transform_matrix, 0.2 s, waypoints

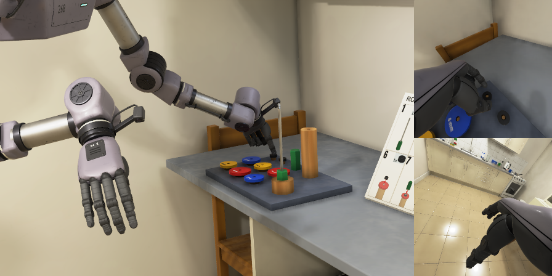R 307 -393 229, 24 -2 -97, 28 -96 9, 96, tips 15 -12 123, 26 105 124, 5 106 125, -16 106 122, -40 102 103. L 413 658 55, 38 9 -92, 35 -93 5, 18, tips 15 -23 124, 22 -69 125, 5 -43 74, -11 -40 66, -27 -38 60. Base. Camera 702 -1441 623, -22 95 -24, 97 21 -7
right matrix: 0.931 0.278 0.238 0.307 0.291 -0.957 -0.021 -0.393 0.222 0.089 -0.971 0.229; gripper: 0.096; thumb: 0.015 -0.012 0.123; index: 0.026 0.105 0.124; middle: 0.005 0.106 0.125; ring: -0.016 0.106 0.122; little: -0.040 0.102 0.103
left matrix: 0.855 0.355 0.379 0.413 0.346 -0.934 0.093 0.658 0.386 0.052 -0.921 0.055; gripper: 0.018; thumb: 0.015 -0.023 0.124; index: 0.022 -0.069 0.125; middle: 0.005 -0.043 0.074; ring: -0.011 -0.040 0.066; little: -0.027 -0.038 0.060
base: 0.000 0.000 0.000

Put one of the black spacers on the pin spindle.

right matrix: 0.931 0.278 0.238 0.307 0.291 -0.957 -0.020 -0.393 0.222 0.088 -0.971 0.229
left matrix: 0.855 0.355 0.379 0.413 0.345 -0.934 0.094 0.658 0.387 0.050 -0.921 0.041; gripper: 0.016; thumb: 0.015 -0.026 0.124; index: 0.022 -0.068 0.125; middle: 0.005 -0.044 0.074
